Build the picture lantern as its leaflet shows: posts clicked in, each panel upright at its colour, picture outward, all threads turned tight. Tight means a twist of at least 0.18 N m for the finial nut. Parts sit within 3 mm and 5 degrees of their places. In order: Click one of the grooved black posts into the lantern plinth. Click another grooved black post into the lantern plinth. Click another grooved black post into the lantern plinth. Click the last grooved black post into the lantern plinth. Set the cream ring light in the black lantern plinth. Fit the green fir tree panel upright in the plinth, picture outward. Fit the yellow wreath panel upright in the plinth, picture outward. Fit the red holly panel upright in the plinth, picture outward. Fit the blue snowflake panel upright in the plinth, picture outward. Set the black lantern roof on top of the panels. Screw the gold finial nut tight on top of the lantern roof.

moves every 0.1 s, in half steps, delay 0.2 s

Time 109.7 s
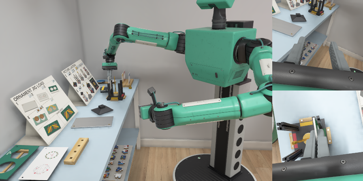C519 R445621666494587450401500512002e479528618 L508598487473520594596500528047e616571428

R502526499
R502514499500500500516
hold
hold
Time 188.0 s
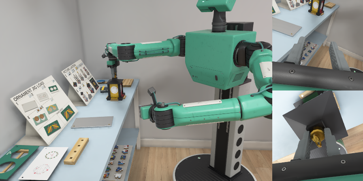C519 R456614668501600500550500587026e486551581 L508598487473520594596500528047e616573428

R503498501500600500500
R503498501502600499500
R503498501500602500500
R503498501500602500500
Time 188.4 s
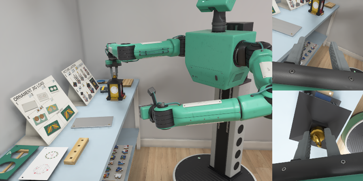C519 R456614668501600500598499518026e487552580 L508598487473520594596500528047e616573428

R503498501500600500500
R503498501500600500500
R503498501500600500500
R503498501500600500500
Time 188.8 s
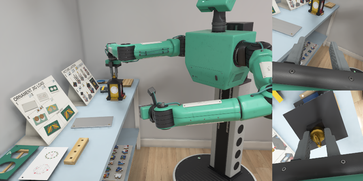C519 R456614668501600500582499443026e487552581 L508598487473520594596500528047e616573428

R503498501501602502500
R503498501501600502500
R503498501500600500500
R503498501502600499500
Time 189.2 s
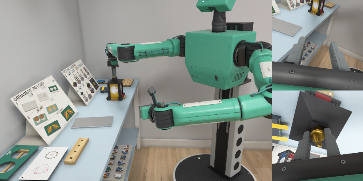C519 R456614668501600500528500404026e486552581 L508598487473520594596500528047e616573428

R503498501502600499500
R503498501500600500500
R503498501500596500500
R502498499500574500500
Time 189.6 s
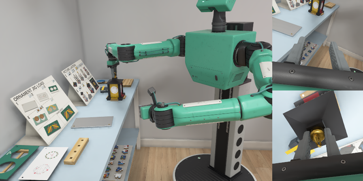C519 R456614668501600500454500411026e486552581 L508598487473520594596500528047e616573428

R502498499502550499500
R503498501500526500500
R503498501500508500513
hold
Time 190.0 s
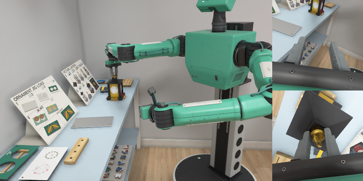C519 R456614668501600500412501452026e486552581 L508598487473520594596500528047e616573428

hold
hold
R502498499500492500500
R502498499500454500500
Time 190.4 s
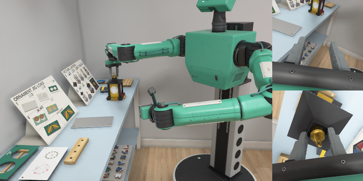C519 R456614668501600500411501454039e486552581 L508598487473520594596500528047e616573428

R502498499500414500500
R502498499500398500500
R503498501500396500500
R503498501500394500500
